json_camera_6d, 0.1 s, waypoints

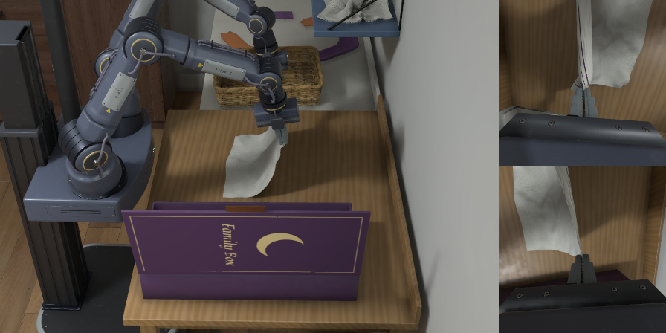R 89 -74 2021, 20 69 70, 98 -13 -15, 2. L 74 -222 2255, 19 86 48, -98 13 15, 2. Base. Camera 1382, -2 -79 -61
{"right": {"position": [0.089, -0.074, 2.021], "rotation": [0.006, -0.716, 0.698, 0.980, -0.134, -0.146], "gripper": 0.002}, "left": {"position": [0.074, -0.222, 2.255], "rotation": [-0.060, 0.497, -0.865, -0.980, 0.134, 0.145], "gripper": 0.002}, "base": [0.000, 0.000, 0.000]}

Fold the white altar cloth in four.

{"right": {"position": [0.094, -0.074, 2.019], "rotation": [0.013, -0.717, 0.697, 0.979, -0.133, -0.154], "gripper": 0.002}, "left": {"position": [0.077, -0.221, 2.256], "rotation": [-0.070, 0.505, -0.860, -0.980, 0.128, 0.154], "gripper": 0.002}, "base": [0.000, 0.000, 0.000]}
